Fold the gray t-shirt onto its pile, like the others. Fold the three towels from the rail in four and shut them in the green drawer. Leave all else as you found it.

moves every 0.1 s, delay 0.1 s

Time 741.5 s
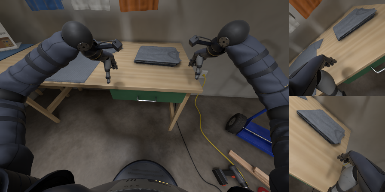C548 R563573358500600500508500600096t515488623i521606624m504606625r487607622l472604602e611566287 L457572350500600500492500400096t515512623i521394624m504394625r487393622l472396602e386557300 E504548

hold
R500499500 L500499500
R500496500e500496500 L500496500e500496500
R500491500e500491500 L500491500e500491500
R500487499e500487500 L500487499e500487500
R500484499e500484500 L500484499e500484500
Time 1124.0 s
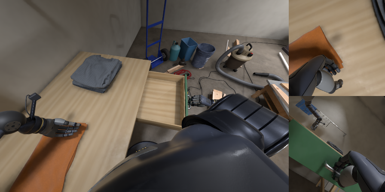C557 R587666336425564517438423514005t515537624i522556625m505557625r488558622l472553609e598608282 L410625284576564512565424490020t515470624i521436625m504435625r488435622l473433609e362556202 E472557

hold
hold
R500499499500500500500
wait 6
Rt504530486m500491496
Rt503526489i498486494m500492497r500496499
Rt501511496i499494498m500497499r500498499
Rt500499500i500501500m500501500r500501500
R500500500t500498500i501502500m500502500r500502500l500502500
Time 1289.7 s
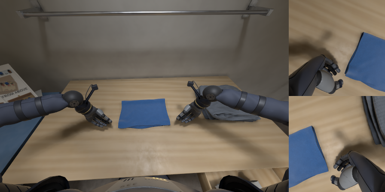C549 R548628318431564466547576545020t515529624i521564625m504565625r487565622l473567609e627561269 L446628313572564473552424460020t515471624i521436625m504436625r487435622l473433609e364557266 E500549

hold
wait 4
R498499500501497499500t500494500i500506500m500506500r500506500l500506500 L500499505501503501500t500505500i500495500m500494500r500495500l500494500
R497497500503494498500t500486500i500515500m500514500r501510500l500513500 L501497509502506502500t500514500i500486500m500487500r500487500l500486500
R496495500504492497500t500481500i500519500m500518500r500516500l500518500 L502495512503508503500t500519500i500481500m500481500r500486500l500484500
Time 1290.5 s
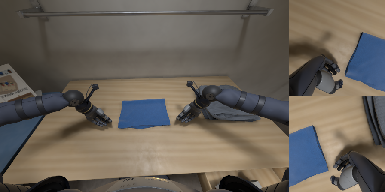C549 R548628318433565464547575547026t515526624i521567625m504567625r487567622l473570610e627561269 L446628314571565472552425458025t515473624i521433625m504433625r487432622l473430609e365557267 E500549

R496495501503492497500m500514500r500512500 L503495512503509503500r500488500l501488500
R496495501503491497500t500492500r500511500l500507499 L503495512503509504500m500491500r500491500
R495495500504491497500 L503495512504509504500l500497500
R494495500504491496500 L504495513504510504500l499497500
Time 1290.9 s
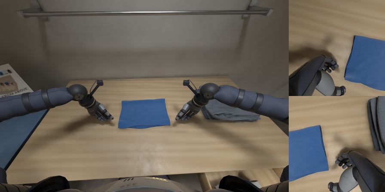C549 R547626318441570460543570557059t515510624i521584625m504584625r488583622l472586609e626560271 L447626319563570466549430448059t515490624i521416625m504416626r487417622l473416609e367557272 E500549

R494496500504490496500l500501500 L504496513504511504500
R494496501504490496500e495495509 L504496513504511504500l500499500e508494516
R494495501504490496500 L505495513504511504500
R493495500504489496500 L505495513504511505500
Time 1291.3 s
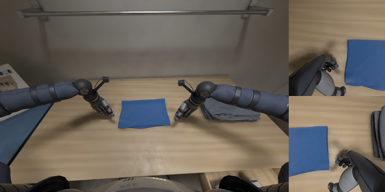C549 R544624318451576456538563567060t515509624i521584625m504584625r488585622l472587609e624559275 L449624325553575461544436436060t515491624i521416625m504416626r487415622l472413609e371555278 E500549

R493496499505489496500 L506496514504512505500
R493496500505488496500 L506496514504513505500
R492496500505488495500 L507495514505513505500
R491496500505488495500 L507496514505513505500
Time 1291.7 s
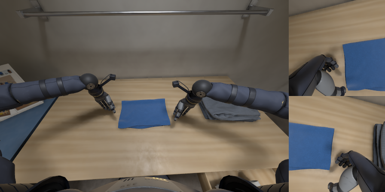C549 R542623318464582454529556577060t515509624i521584625m504584625r488585622l472587609e622558279 L450623331539581457535444425060t515491624i521416625m504416626r487415622l473413609e375554285 E500549

R491496500505488495500 L507497513505513505500
R491496500505487495500 L508497512505513505500
R491497500505487495500 L509497512505514506500
R490498499505487495500 L508497512505514506500
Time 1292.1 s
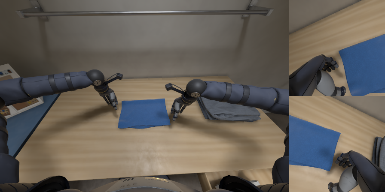C549 R538621318480587455517548586060t515509624i521584625m504584625r488585622l472587609e618557284 L453621336523587457523452415060t515491624i521416625m504416626r487415622l473413609e380553291 E500549

R489498499505487495500 L508497511505514505500
R489498499506486495500e490493512 L509498510505514505500
R489498499506486495500e491494511 L510499510505515505500
R489499499505486498500e492498508 L509500509505515503500
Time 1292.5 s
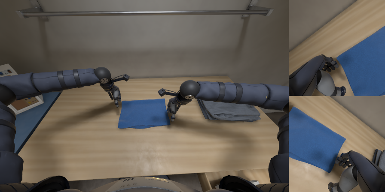C549 R535621318496592461503540592060t515509624i521584625m504584625r488585622l472587609e614556290 L457621341507591460507460409060t515491624i521416625m504416626r487415622l473413609e386551296 E500549

R489500499504485500500 L509500509505515500500e505498504
R489500499504484502500 L510500509505516498500
R488500500504483503500 L511500509504516498500
R488501500503483503500 L512500508504516497500
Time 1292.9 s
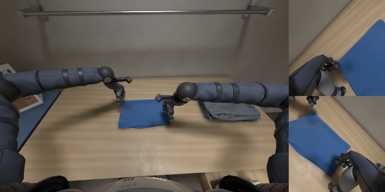C549 R530620318504594467481533592060t515509624i521584625m504584625r488585622l472587609e611555292 L460620346498594466485466407060t515491624i521416625m504416626r487415622l473413609e389550299 E500549

R488501500503484503500 L512501509504516497500
R487501499504484503500 L512502509504516497500
R486501499504484503500 L513502508504516497500
R486502499504484503500 L514501507504516497500
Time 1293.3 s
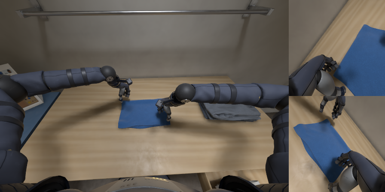C549 R524621318508596473457527586060t515509624i521584625m504584625r488585622l472587609e610556293 L466621350494596473461473412060t515491624i521416625m504416626r487415622l473413609e391552300 E500549

R486502500503484503500 L514502507503516497500
R486503500503484503500 L514503507503516497500e507501505
R486503500503485503500 L514503508504515498500e509502506
R486503499503485503500 L514502507504515498500e508506505
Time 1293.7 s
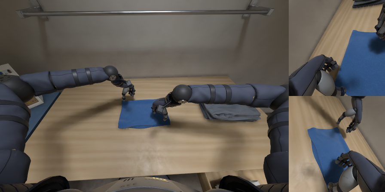C549 R518622318510598480436521574060t515509624i521584625m504584625r488585622l472587609e608558295 L472622353492598479440479423060t515491624i521416625m504416626r487415622l473413609e394554302 E500549

R487503499503485503500 L514503505504515497500e508507505
R487504499504485503500 L514504505504515497500
R487504499504485503500 L514504504503514497500
R487504499503486503500 L513504504503514497500
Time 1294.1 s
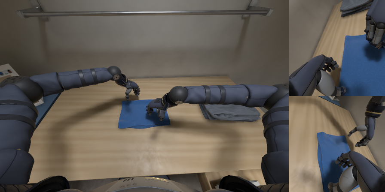C549 R512624318509599488420515558060t515509624i521584625m504584625r488585622l472587609e606559296 L478624356492599487423485438060t515491624i521416625m504416626r487415622l473413609e397557305 E500549

R487504499503487503500e494500505 L513504503503514498500
R488504499503487503500 L512504502503513498500
R488504499503486503500 L511505502503513498500
R489505499502487502500 L511505502503513497500
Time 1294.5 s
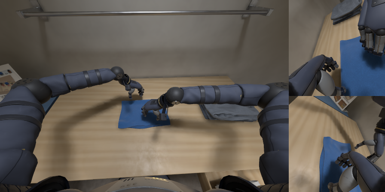C549 R507626318507600494409509541060t515509624i521584625m504584625r488585622l472587609e603560299 L484626357493599493411490455060t515491624i521416625m504416626r487415622l473413609e401561306 E500549

R490504500502488502500 L511505501503512497500
R490505500502488503500 L510505500503511498500
R491507499502488502500 L510506500502511498500
R491510499501489502500 L509510500501511498500
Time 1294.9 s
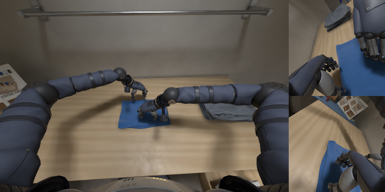C549 R502628318504600498403505523060t515509624i521584625m504584625r488585622l472587609e601561301 L489628358496600498404495471060t515491624i521416625m504416626r487415622l473413609e404565307 E500549

R491513499501490503500 L509514500501511498500
R492517500500490502500 L508517500501510498500
R492518500500490502500 L508518499500510498500e512512502
R493518499500491502500 L507517500500510498500
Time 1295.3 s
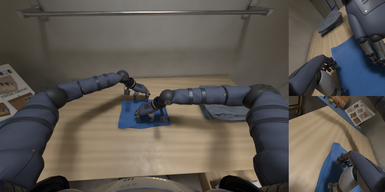C549 R498634318502600499400502507060t515509624i521584625m504584625r488585622l472587609e597565302 L492635358498600500401498487060t515491624i521416625m504416626r487415622l473413609e409571308 E500549

R494516499501492502500 L507516500500508498500
R496509499500495501500 L504510500500505499500
hold
R500500500
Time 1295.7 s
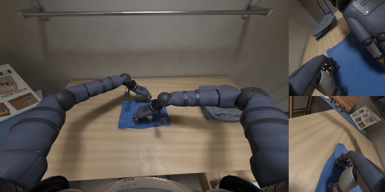C549 R496640318500600500400500497060t515509624i521584625m504584625r488585622l472587609e594569303 L495640358500600499400500497060t515491624i521416625m504416626r487415622l473413609e414576309 E500549

hold
R500500500
hold
R500500500 L500501500
R500502500 L500502500
R500504500 L500503499
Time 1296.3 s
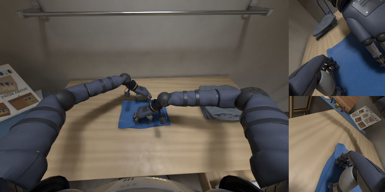C549 R496640318500600500400500497060t515509624i521584625m504584625r488585622l472587609e594569303 L495640358500600499400500497060t515491624i521416625m504416626r487415622l473413609e414576309 E500549

R500504500 L500503499
R500504500 L500504500
R500504500 L500504500
R500504500 L500503500
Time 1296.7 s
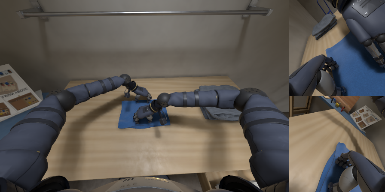C549 R496642318500600500400500497060t515509624i521584625m504584625r488585622l472587609e594570303 L495642358501600499400500497060t515491624i521416625m504415625r487415622l473413609e414577309 E500549

R500504500 L500503501
R500505500 L500503501
R500504500500500500500 L499503500
Ri500501500m500501501 Li500499500m499501500
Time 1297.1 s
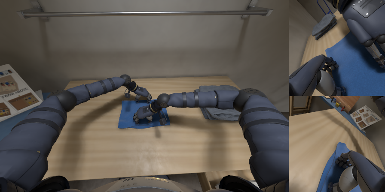C549 R496643318499600500400499497060t515509624i521584625m504584625r488585622l472587609e593571304 L495642358501600500400501497060t515491624i521416625m504415625r487415622l473413609e414577309 E500549

L499503501
Rt500500501 Lt500500501
hold
Rm500502501
Rt500504500i500495500m500495500r500495500l500495500 Lt500496500i500505500m500505500r500505500l500505500
R500504500t500503499 L499503501t500497499
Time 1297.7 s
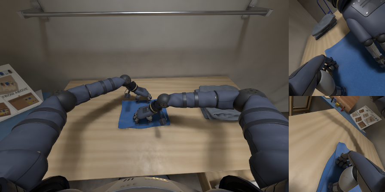C549 R496643319499600500400499497059t515509625i521584625m504584625r488585622l472587609e593571304 L495642359501600500400501497060t515490625i521416625m504415625r487415622l473413609e414577309 E500549

Ri500495500m500495500l500495500 L499504501i500505500r500505500l500505500
Rt500504500i500495500m500495500r500495500l500495500 Lt500496500i500505500m500505500r500505500l500505500
Rt500505500i500495500m500495500r500495500l500495500 L499504500t500495500i500505500m500505500r500505500l500505500
Rt500506500i500495500m500495500r500495500l500495500 Li500505500r500505500l500505500
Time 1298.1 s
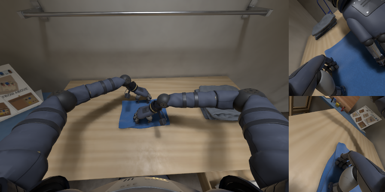C549 R495643319499600500400499497054t515510624i521580625m504579625r488580622l472581609e593571304 L495642359501600500400501497054t515489624i521421625m504419625r487421622l473419609e414577309 E500549

Ri500495500m500495500r500495500l500495500 Lt500495500i500505500m500505500r500505500l500505500
Rt500506500i500495500m500495500r500494500l500495500 L499505500t500495500i500505500m500505500r500505500l500505500
Ri500495500m500495500r500494500l500495500 Lt500495500i500505500m500505500r500506500l500505500
Rt501505500i500495500m500495500r500494500l500495500 Lt500495500i500506500m500505500r500506500l500505500
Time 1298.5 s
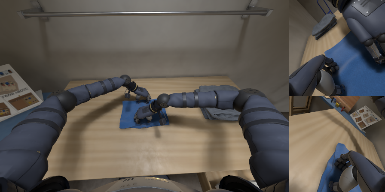C549 R495643319499600500400499497046t514513624i521575625m504574625r488573622l473574609e593571304 L495643359501600500400501497046t515485624i521425626m504424625r487427622l472426609e414577309 E500549

Rt501506500i500495500m500495500r500494500l500495500 Lt500495500i500506500m500505500r500506500l500505500
Ri500495500m500495500r500494500l500495500 Lt500495500i500506500m500504500r500506500l500505500
Rt501506500i500495500m500495500r500494500l500495500 Lt500494500i500506500m500504501r500506500l500505500
R501505500t500506500i500495500m500495500r500494500l500495500 Lt500494500i500506500m500504501r500506500l500505500
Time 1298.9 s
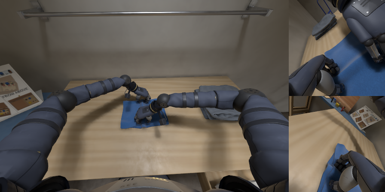C549 R495643319499600500400499497038t515517624i521570625m504569625r488566622l472568609e593571304 L495643359501600500400501497037t515482625i521431626m504429625r487434622l472432609e414577309 E500549

Rt500506500i500495500m500495500r500494499l500495500 Lt500494500i500507500m500504501r500506500l500505500
R501504500t500507500i500494500m500495500r500494499l500495500 Lt500493500i500507500m500505500r500506499l500505500
Rt501507500i500494500m500495500r500494500l500495500 Lt500493500i500508500m500506500r500506499l500505500
Rt501508500i500494500m500495500r500495500l500495500 Lt500492500i500508499m500506500r500506500l500505500
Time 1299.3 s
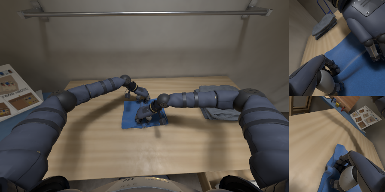C549 R495643319499600500400499497029t514520625i521565626m504564625r488559622l472562609e593571304 L495642359501600500400501497027t515477625i521437626m504434626r487441622l472438609e414577309 E500549

Rt501508500i500493500m500495500r500495500l500495500 Lt500492500i500509499m500506500r500505500l500505500
Rt501509500i500493500m500494500r500494500l500495500 Lt500491499i500509499m500506500r500505500l500505500
Rt501504499i500492499m500494500r500494500l500495500 Lt500496499i500508499m500506499r500506500l500506500
Ri500491499m500494500r500494499l500495500 Li500509498m500507499r500506500l501506500
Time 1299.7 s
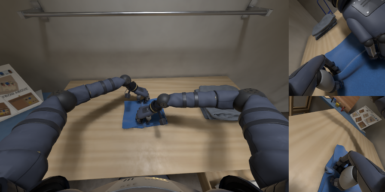C549 R495642319499600500400499497020t514524625i521560627m504559626r488553622l472556609e593571304 L495642359501600500400501497017t515473626i521443627m504439626r487448622l472444609e414577309 E500549

R501504500i500491498m500494499l500495500 Lt500493498i500507498m500502499r500502500l501503500
Ri500492498m500493499 Lt500481495i499509496m500504498
Ri500493498m500494499 Lt502469490i498514494m501506497
R501505500m500494500r500498500 Lt503462484i498518491m501509496
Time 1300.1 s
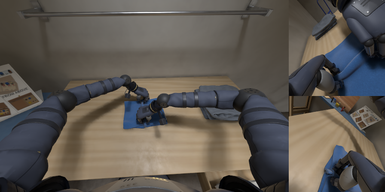C549 R495642319499600500400499497013t514524624i521552626m504552626r487549622l472550609e593571304 L495642358501600500400501497013t516473625i521448626m504442625r487451622l473449609e414577309 E500549

Rt502517497i499493497m501497498 Lt502466485i499519491
Rt503530491i498487494m501494496 Lt503467485i499520491m500508496
Rt505539485i497482491m501491494 L499505501r500501500
Rt505536486 Lt502467485i498521491m500509496l500501500
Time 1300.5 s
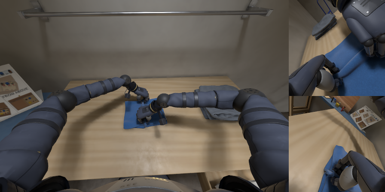C549 R495642319499600501400499497009t514527624i522550625m504550626r487548622l472549609e593571304 L495643358501600500400501497007t517467624i521447626m504443625r487451622l473449609e414577309 E500549

R501504500
Rt505535486i497481491
Rt505535486m502489495 Lt502466485i497521491m501509497r500501500l500501500
Ri497480491
Rt506536486
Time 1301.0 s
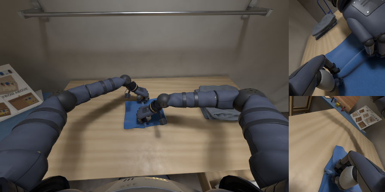C549 R495642319499600500400499497006t513529624i521551626m502550626r487548622l472549609e593571304 L495642359501600500400501497006t518467624i522447626m504444625r487452622l473450609e414577309 E500549

Ri498479490m504488495 Lt502464484i498522490m501509496
Rt506537485
Rm503488494
hold
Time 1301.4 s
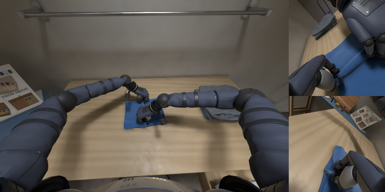C549 R495642319499600501400499497006t514529625i521550626m506550627r487548622l472549609e593571304 L495642359501600500400501497006t517467625i521448626m504445625r487453622l473451609e414577309 E500549

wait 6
R501504500
hold
R501505500
hold
L498505500
hold
hold
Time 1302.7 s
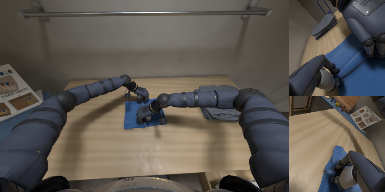C549 R495642319499600501400499497006t514529625i521550626m505550627r487548622l472549609e593571304 L495642359501600500400501497006t518467625i522448626m505445625r487453622l473451609e414577309 E500549

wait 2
R501500500 L498500501
R501495500 L498495501
R501490500 L499491501
R500486499 L500487500m500509496
R500485499t505537485 L500485499
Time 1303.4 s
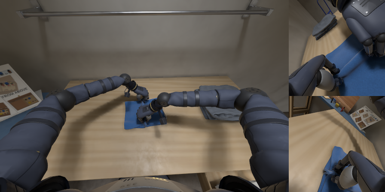C549 R496640318500600500400500497006t514529625i521550626m505550627r487548622l472549609e594570303 L495640358501600499400500497006t518467625i522448626m505445625r487453622l473451609e414576308 E500549

R500484500 L500484500m500509496
R500483500 L500483500
R500483500 L500482500
R500482500 L500482500
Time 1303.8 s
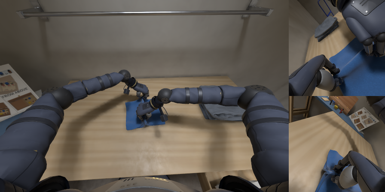C549 R496633318500600500400500497006t514529625i521550626m505550627r487548622l472549609e595566303 L495633358500600500400500497005t518467625i522448626m504446625r487453622l473451609e412573309 E500549

R500481500 L500481500
R500480499 L500480500e497486502
R500480499e501487501 L500480500
R500480500e501486501 L500479500
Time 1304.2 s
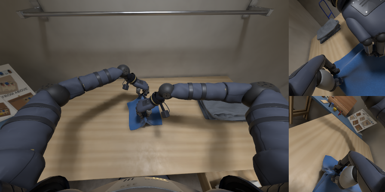C549 R496624318499600500400499497006t514529625i521550626m505550627r487548622l472549609e596562303 L495625358501600500400501497005t518467625i522448626m504446625r487453622l473451609e411568310 E500549

R500479500 L500479500
R500478500 L500479500
R500478500 L501478500
R500479500 L501478500
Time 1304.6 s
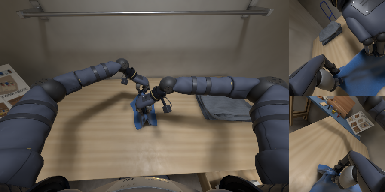C549 R496615318500600500400500497006t514529625i521550626m505550627r487548622l472549609e597557304 L495616358501600500400501497005t518467625i522448626m504446625r487453622l473451609e410563310 E500549

R500479500 L500478500
R500478500 L500478500
R500478500 L500478500
R500478500 L500479499
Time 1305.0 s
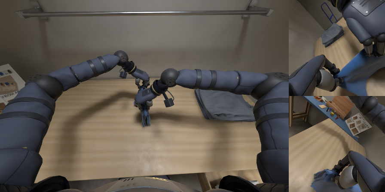C549 R496606318499600500400499497006t514529625i521550626m505550627r487548622l472549609e597553303 L495606358500600500400500497005t518467625i522448626m504446625r487453622l473451609e410559311 E500549

R500479500e499487500 L500479499
R499479500e499487500 L500479500
R498480500500501500500e499489500 L500480501
R498481500e498489500 L499481501500501500500
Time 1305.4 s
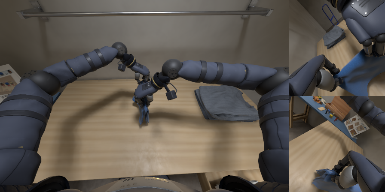C549 R496597318499600500400499497006t514529625i521550626m505550627r487548622l472549609e597548303 L495597358500600500400500497005t517467625i522448626m504446625r487453622l473451609e410555311 E500549

R498481500 L498480500
R497481500500501500500 L498481500500501501500e501487500
R497482500 L498482501
R497484500 L498484501500501500500
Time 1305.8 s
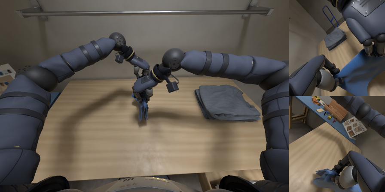C549 R495588318500600500400500499006t514529625i521550626m505550627r487548622l472549609e596543303 L494588358500600500400500498005t518467625i522448626m504446625r487453622l473451609e410550311 E500549

R497485500499501500500 L497485501500501500500
R497485501 L497485501
R497486500 L498486500
R498487499 L498487500500501501500
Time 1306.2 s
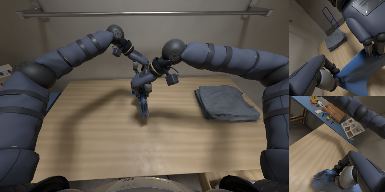C549 R493582319500600499400500500006t514529625i521550626m505550627r487548622l472549609e595540304 L493582359500600500400500500005t518467625i522448626m504446625r487453622l473451609e411548311 E500549

R498489500500501499500 L499488501
R499493500 L499493501
hold
hold
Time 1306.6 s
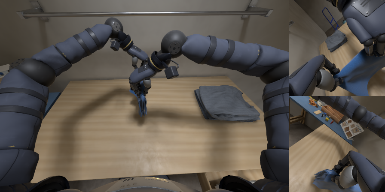C549 R493577319500600499400500501006t513529625i521550626m505550627r487548622l472549609e593538304 L493577359499600500400499500005t518467625i522448626m504446625r487453622l473451609e412545311 E500549

hold
hold
hold
hold
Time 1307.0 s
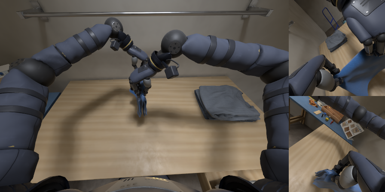C549 R493577319500600499400500501006t513529625i521550626m505550627r487548622l472549609e593538304 L492577359499600500400499500005t518467625i522447626m504446625r487453622l473451609e412545311 E500549

hold
hold
hold
hold
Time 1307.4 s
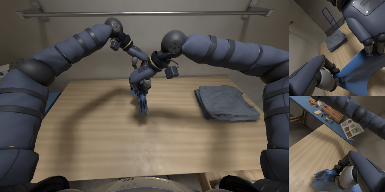C549 R493577319500600499400500501006t513529625i521550626m505550627r487548622l472549609e593538304 L492577359499600500400499500005t518467625i522447626m504446625r487453622l473451609e412545311 E500549

B500500497
B500500491
B500500483
B500500475
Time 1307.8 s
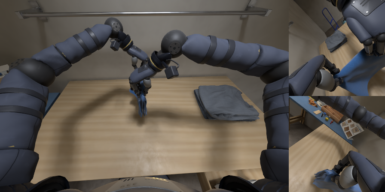C549 R493577319500600499400500501006t513529625i521550626m505550627r487548622l472549609e594538304 L492577359499600500400499500005t518467625i522447626m504446625r487453622l473451609e412546311 E500549

L502499500 B500500468
B500500462
B500500456
R501500500 L501500499 B500500451
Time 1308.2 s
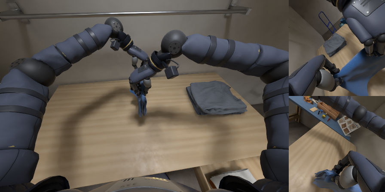C549 R493577319500600499400500501006t513529625i521550626m505550627r487548622l472549609e593538304 L493577359499600500400499500005t518467625i522447626m504446625r487453622l473451609e412545311 E500549

B500500445
B500500440
R501499499 B500500435
B500500431
